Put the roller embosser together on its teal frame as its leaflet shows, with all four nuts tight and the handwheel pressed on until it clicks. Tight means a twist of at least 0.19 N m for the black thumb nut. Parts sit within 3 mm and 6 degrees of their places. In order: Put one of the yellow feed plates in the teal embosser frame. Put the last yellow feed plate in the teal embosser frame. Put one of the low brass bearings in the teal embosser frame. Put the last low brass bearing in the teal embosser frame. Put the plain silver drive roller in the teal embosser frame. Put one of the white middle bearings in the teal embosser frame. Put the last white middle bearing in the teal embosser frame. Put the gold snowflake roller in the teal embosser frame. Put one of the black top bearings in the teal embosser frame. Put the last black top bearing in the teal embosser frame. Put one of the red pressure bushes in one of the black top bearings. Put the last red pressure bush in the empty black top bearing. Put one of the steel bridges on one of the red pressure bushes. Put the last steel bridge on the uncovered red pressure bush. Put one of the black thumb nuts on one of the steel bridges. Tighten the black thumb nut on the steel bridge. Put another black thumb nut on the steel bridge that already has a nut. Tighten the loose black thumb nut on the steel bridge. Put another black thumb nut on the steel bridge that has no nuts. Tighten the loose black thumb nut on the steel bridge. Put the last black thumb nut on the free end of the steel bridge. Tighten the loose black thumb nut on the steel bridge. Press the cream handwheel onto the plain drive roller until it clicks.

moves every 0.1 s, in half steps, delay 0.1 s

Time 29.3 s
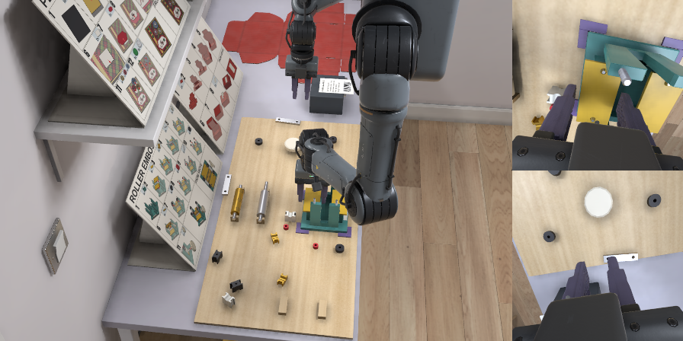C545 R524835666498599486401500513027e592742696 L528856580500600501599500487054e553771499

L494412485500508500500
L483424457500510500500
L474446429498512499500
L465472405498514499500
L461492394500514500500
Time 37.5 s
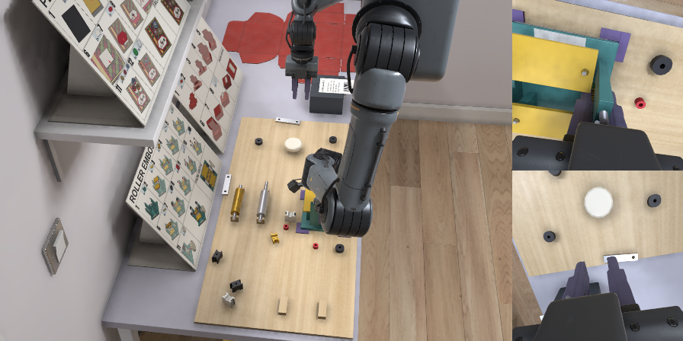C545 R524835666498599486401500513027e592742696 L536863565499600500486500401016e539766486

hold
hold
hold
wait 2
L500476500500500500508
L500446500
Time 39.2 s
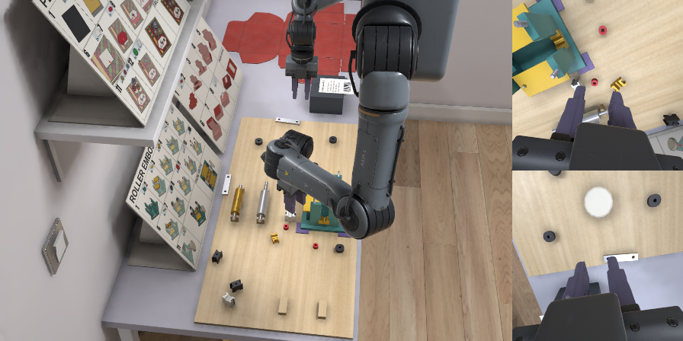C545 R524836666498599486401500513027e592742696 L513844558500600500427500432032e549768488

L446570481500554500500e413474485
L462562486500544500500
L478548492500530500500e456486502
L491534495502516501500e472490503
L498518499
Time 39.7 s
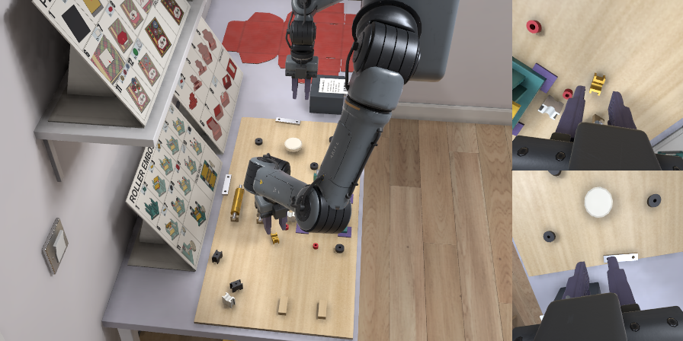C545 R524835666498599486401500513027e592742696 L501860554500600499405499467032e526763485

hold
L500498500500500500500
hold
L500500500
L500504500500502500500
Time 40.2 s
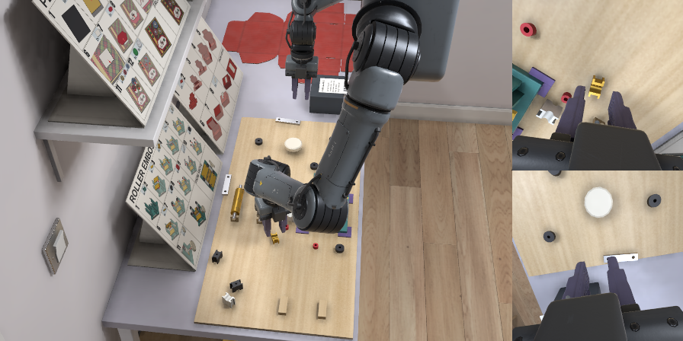C545 R524835666498599486401500513027e592742696 L501862554499600500405499469032e525762485

L500516503500510500500
L501526506501516498500
L501530506501512498500
L500528503
L502522501
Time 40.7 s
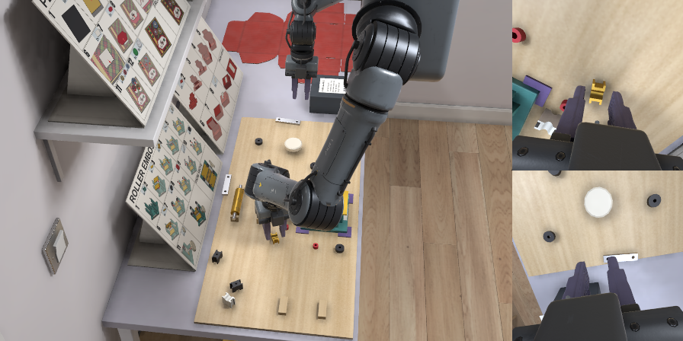C545 R524835666498599486401500513027e592742696 L501867555500600500403500477032e523762488

L501514498
L498506499
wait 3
L500500500500500500468
hold
hold
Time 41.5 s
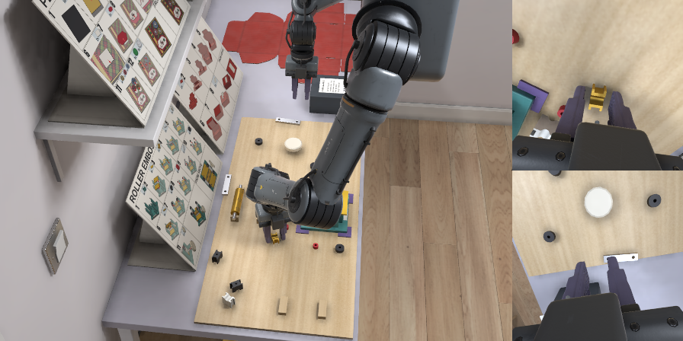C545 R524835666498599486401500513027e592742696 L501870555500600500403500477032e523762489

hold
hold
hold
hold
hold
L503486503500494500500
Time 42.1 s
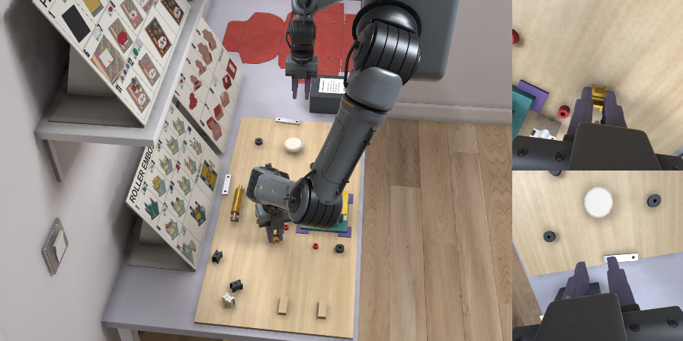C545 R524835666498599486401500513027e592742696 L501870555500600500403500477016e523763489

L508462509500484500500
L526440525500468500500
L551424548498450499500e563524509
L567420566498438499500e587534531
L573424574499434502500e601536548
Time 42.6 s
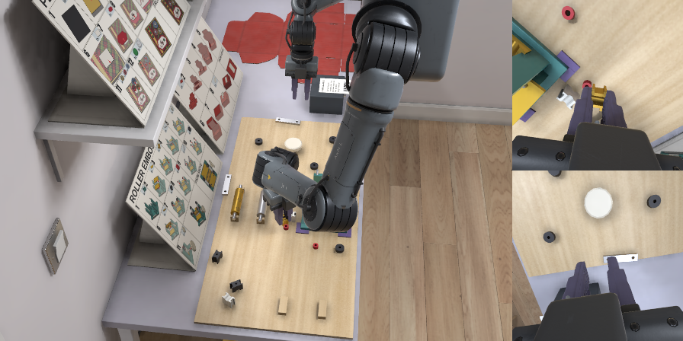C545 R524835666498599486401500513027e592742696 L509855563500600500414501449016e530765488

L576430577499432502500
L582436579498430499500
L582442579498432499500
L580452580499436502500
L567476566499446502500
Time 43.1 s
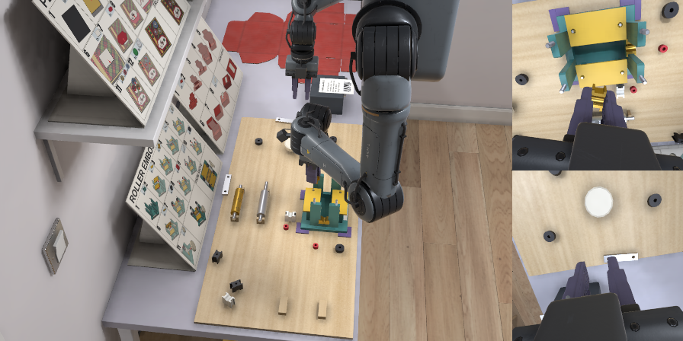C545 R524835666498599486401500513027e592742696 L531838584500600500462500408016e556772502

L545508546500462500500
L525532523501478498500
L509538508
L502530501
L498514499
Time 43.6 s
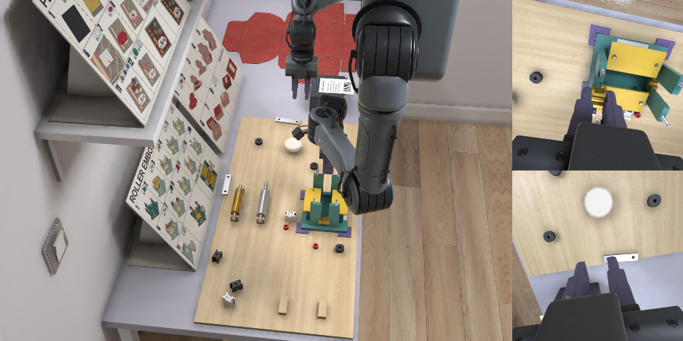C545 R524835666498599486401500513027e592742696 L540842592500600499486499401016e552772507

hold
hold
hold
L502502501
L503506500502500501500
L500508500
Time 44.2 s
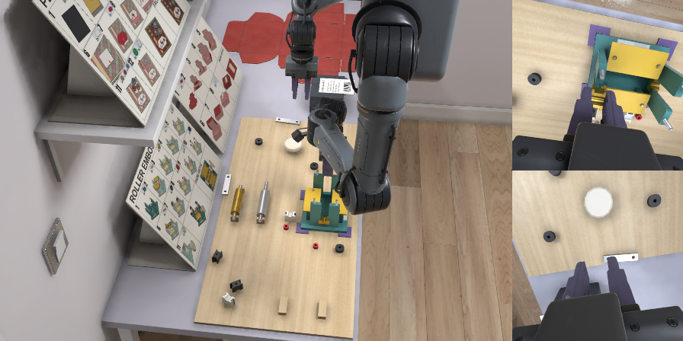C545 R524835666498599486401500513027e592742696 L540843592500600500486500401016e551772507

L498510499
L502512501
L500510500
hold
hold
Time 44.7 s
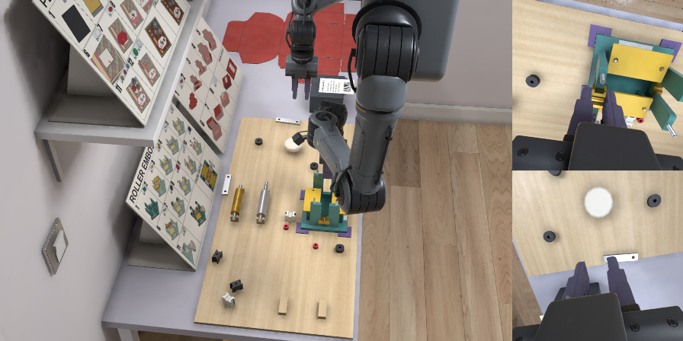C545 R524835666498599486401500513027e592742696 L540846592500600500486500401016e548772507

hold
L502520501
L502540501
L500548500
L500546500
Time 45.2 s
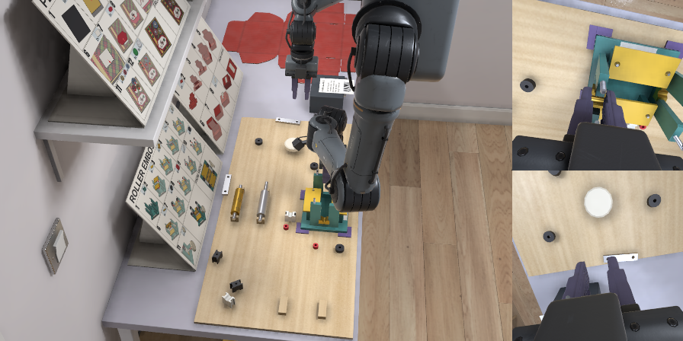C545 R524835666498599486401500513027e592742696 L540852592500600500486500401016e546772507

L500546500
L500544500
L500532500
L500516500
L500506500
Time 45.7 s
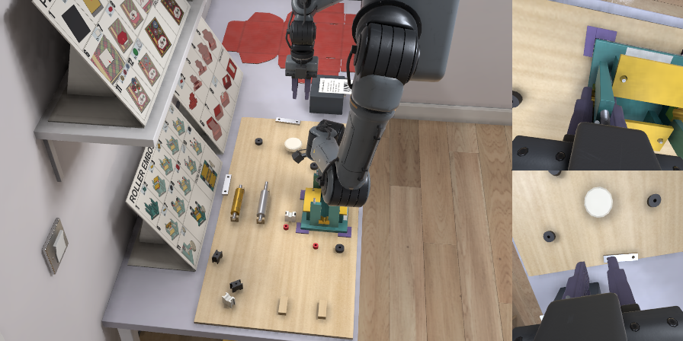C545 R524835666498599486401500513027e592742696 L540863592500600500486500401016e541771511

hold
hold
L500500500
hold
hold
hold
L500500500500500500515
L500500500500500500508
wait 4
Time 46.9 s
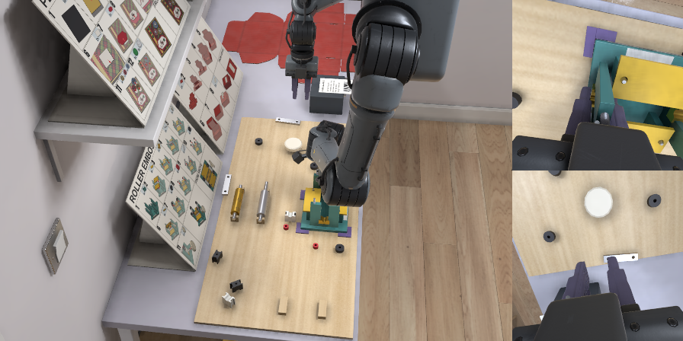C545 R524835666498599486401500513027e592742696 L540863592500600500486500401024e541771511

hold
hold
R489498475 L500470500
R478496448 L501436498
R463506420 L501410496
R456520400 L498396499498498499500
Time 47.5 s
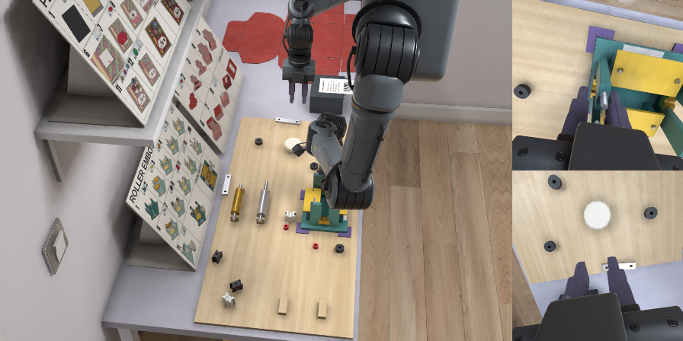C545 R520835659498599486401500513027e590745694 L540854592500600501486501401024e543771509

R450528391 L490412494498486499500
R450532388 L474442484498472499500
R450538388e447556420 L448476469498452496500
R449542390 L425504456499436494500
R451544394 L416522451502428494500
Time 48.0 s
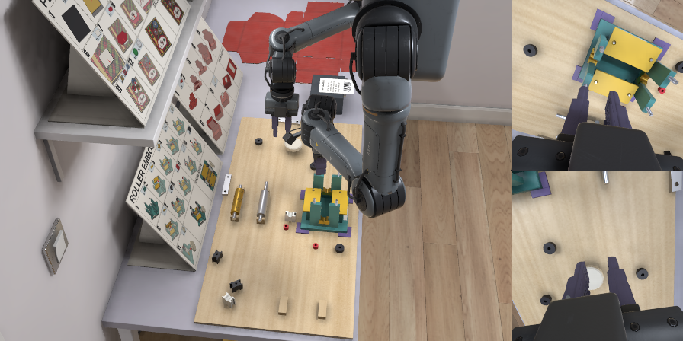C545 R507844629498599486401500513027e575762676 L531838587503600501514500401024e558772505

R454546399 L412530452502424494500
R463548417 L414536454502424494500
R472548437 L415540452504424495500
R481542463 L417544456504424498500
R493532484 L418546458504426498500
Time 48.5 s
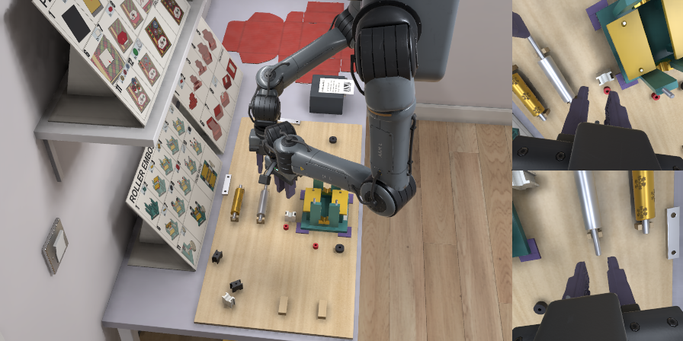C545 R496857606499599486401500513027e561768659 L508847574506600507576500436024e563772507

R500518497 L424544463506430499500e495500525
L437544466506440499500
L458540478503458500500
R500500500500502500500 L476530491502476501500
L491516498
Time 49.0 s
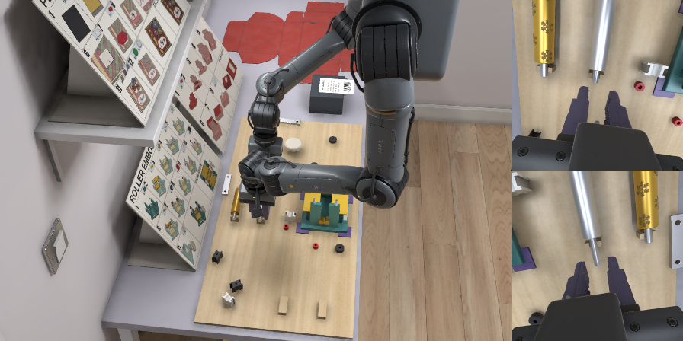C545 R496861605498599486401500513027e559768658 L491859566502599513599500484024e561772513

hold
L500500500500500500500
hold
hold
R502514501500498500500 L501514498
R505526504 L501528498
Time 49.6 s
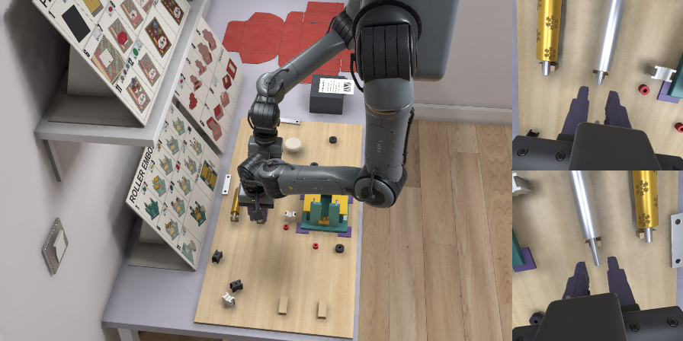C545 R496861605498599486401500514027e559768657 L490860565502599514599500487024e560772513

R502530504 L500532500
R500528503 L500528500
R500522500 L500520500
R500514500 L500514500
hold
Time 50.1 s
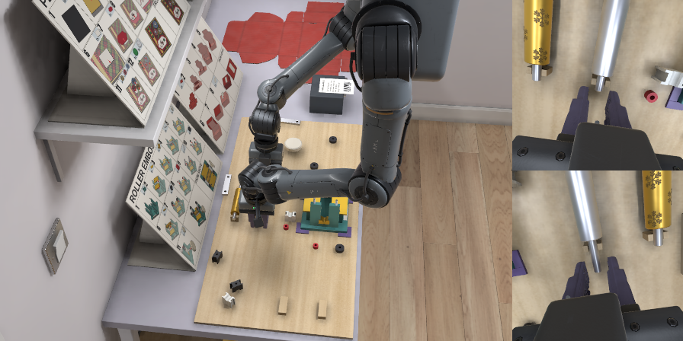C545 R496868605498599486401500513027e557768657 L491867565502599514599500486024e557772514

hold
R500500500
hold
R500500500500500500474 L500500500500500500476
hold
hold
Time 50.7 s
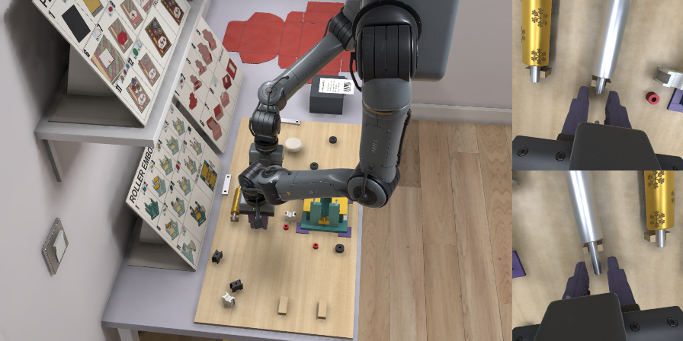C545 R496869605498599486401500513027e557768656 L491868565502599514599500486024e556772514

hold
hold
hold
R500496500 L500496500
R503476500 L503478500
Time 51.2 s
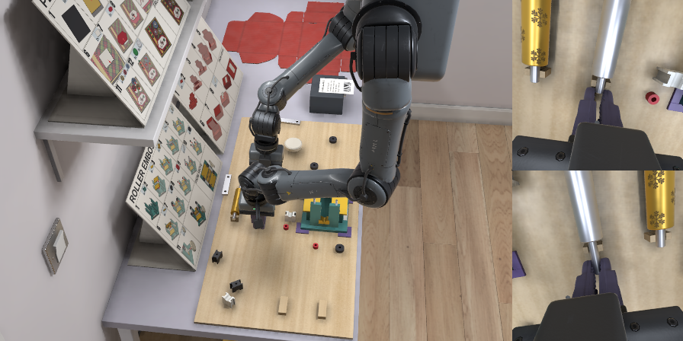C545 R496869605498599486401500513010e557768656 L491868565502599514599500486009e556772514

R507454498 L508454499
R524442496 L525440498
R544438495 L544438495500500500500
R558442493 L556442495
R562446492 L560446493
